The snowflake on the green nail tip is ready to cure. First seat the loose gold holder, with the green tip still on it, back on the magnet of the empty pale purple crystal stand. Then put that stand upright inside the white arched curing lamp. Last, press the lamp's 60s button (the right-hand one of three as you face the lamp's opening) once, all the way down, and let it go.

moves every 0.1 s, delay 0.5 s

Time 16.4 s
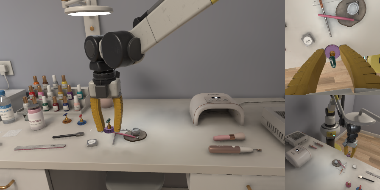C519 R475577390499600500600501490033e546469318

R553500514
R552499513
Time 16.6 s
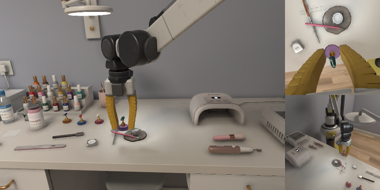C519 R486577393499600500600501490033e552466318

R552500513
R551500513500501499500
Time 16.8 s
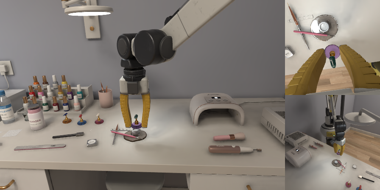C519 R497577396499600500600501490033e557463319

R552500513
R552501513
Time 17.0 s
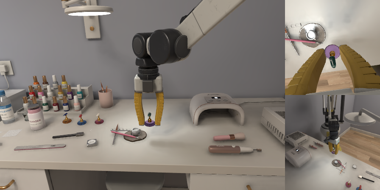C519 R508577399499600500600501490033e561461319

R552503512
R551506513
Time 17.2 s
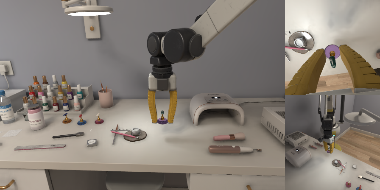C519 R520577401499600499600501490033e566460320

R551508513
R546509512
